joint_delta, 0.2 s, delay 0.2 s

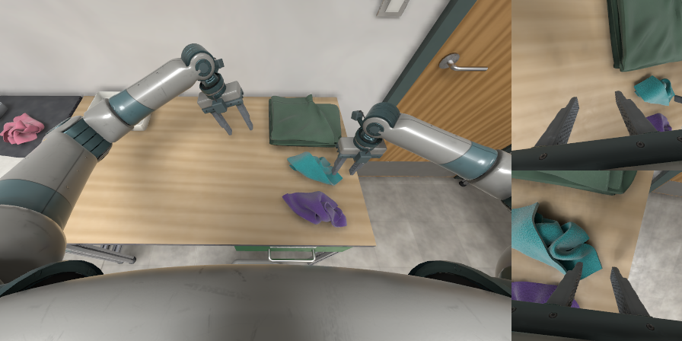R joints 44 54 -62 114 63 -89 54, 498 -318 853, 0 0 -100, 0 -100 0, 53. L joints 59 27 -61 96 73 -88 59, 617 56 948, -1 -34 -94, 0 -94 34, 69. Torso joints 801. Base. Head 0 60. Camera 123 -1 1509, 50 0 -87, 0 -100 0

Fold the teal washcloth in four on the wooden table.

R487473488491473506516500 B500500500
